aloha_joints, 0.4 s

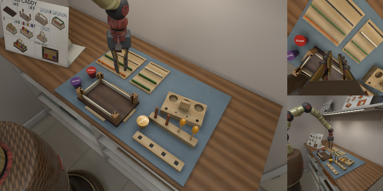R joints -24 21 31 84 1 44 -43, 579 246 120, -2 0 -100, 92 -40 -2, 21. Torso joints 312. Base. Camera 358 -326 695, 32 52 -79, 87 -49 3
[-0.415, 0.375, 0.548, 1.462, 0.013, 0.764, -0.757, 0.16, 0.312, 0.000, 0.000, 0.000]

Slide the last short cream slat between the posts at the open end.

[-0.343, 0.587, 0.454, 1.217, 0.000, 0.879, -1.318, 0.16, 0.312, 0.000, 0.000, 0.000]
